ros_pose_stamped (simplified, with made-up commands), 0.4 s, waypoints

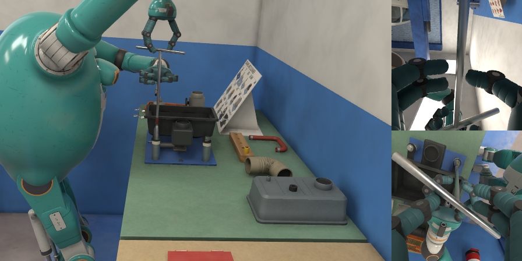R 315 -105 394, 0 0 -100, -99 -10 0, 40, tips 0 -29 145, 12 28 147, -12 28 147. L 311 -102 289, -28 -96 1, 96 -28 1, 18, tips 0 18 129, 12 -17 130, -12 -17 131. Base. Camera -34 -1387 572, 34 89 -32, 94 -33 7
right_pose: {position: {x: 0.3149, y: -0.1052, z: 0.3937}, orientation: {x: -0.742, y: 0.671, z: 0.000, w: 0.001}}
right_gripper: {position: 0.0398}
right_thumb: {thumb_x: 0.0000, thumb_y: -0.0290, thumb_z: 0.1454}
right_index: {index_x: 0.0115, index_y: 0.0277, index_z: 0.1466}
right_middle: {middle_x: -0.0115, middle_y: 0.0280, middle_z: 0.1466}
left_pose: {position: {x: 0.3105, y: -0.1017, z: 0.2888}, orientation: {x: 0.565, y: 0.419, z: -0.569, w: 0.427}}
left_gripper: {position: 0.0179}
left_thumb: {thumb_x: 0.0000, thumb_y: 0.0182, thumb_z: 0.1292}
left_index: {index_x: 0.0115, index_y: -0.0168, index_z: 0.1304}
left_middle: {middle_x: -0.0115, middle_y: -0.0167, middle_z: 0.1307}
base: {forward: 0.0000, left: 0.0000, turn_left: 0.000}

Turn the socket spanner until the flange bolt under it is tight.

right_pose: {position: {x: 0.3194, y: -0.1021, z: 0.4115}, orientation: {x: -0.967, y: 0.254, z: 0.001, w: 0.002}}
right_gripper: {position: 0.0400}
right_thumb: {thumb_x: 0.0000, thumb_y: -0.0293, thumb_z: 0.1453}
right_index: {index_x: 0.0115, index_y: 0.0280, index_z: 0.1467}
right_middle: {middle_x: -0.0115, middle_y: 0.0278, middle_z: 0.1465}
left_pose: {position: {x: 0.3110, y: -0.1021, z: 0.2884}, orientation: {x: 0.565, y: 0.419, z: -0.569, w: 0.426}}
left_gripper: {position: 0.0173}
left_thumb: {thumb_x: 0.0000, thumb_y: 0.0173, thumb_z: 0.1293}
left_index: {index_x: 0.0115, index_y: -0.0169, index_z: 0.1303}
left_middle: {middle_x: -0.0115, middle_y: -0.0168, middle_z: 0.1306}
base: {forward: 0.0000, left: -0.0001, turn_left: 0.000}
